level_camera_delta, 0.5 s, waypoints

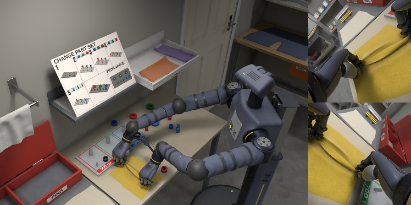R -119 1413 1237, 0 100 1, -61 1 -79, 0, tips 16 38 125, 22 49 125, 5 46 125, -13 54 123, -28 54 110. L 13 1416 1115, 1 100 1, 72 -2 70, 0, tips 15 -44 122, 22 -55 126, 4 -53 124, -13 -49 122, -27 -51 109. Base. Camera 1431, 3 62 79, 100 -4 0

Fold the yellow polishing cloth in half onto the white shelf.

R499497501500499500501t505541477i496477488m500489493r500492499l501495500 L500497501500501500500t505467481i497522490m501510495r500500500l500500500 B500500500
